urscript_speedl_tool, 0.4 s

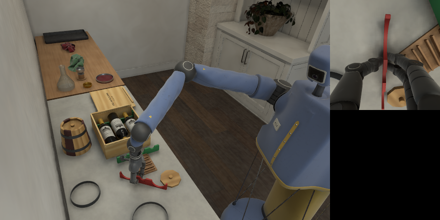R -100 1072 843, 2 100 4, 28 -4 96, 4, tips 0 -14 176, 15 12 178, -15 12 178. Base. Camera 1101, 3 59 81, 100 -5 0

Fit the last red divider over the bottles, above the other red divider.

speedl(in_tool([0.001, 0.000, -0.014, 0.00, 0.00, 0.00]), a=5)
rq_move(255)
set_thumb([0.000, 0.008, -0.005])
set_index([0.000, -0.006, -0.003])
set_middle([0.000, -0.006, -0.003])
set_base([0.000, 0.000, 0.000])
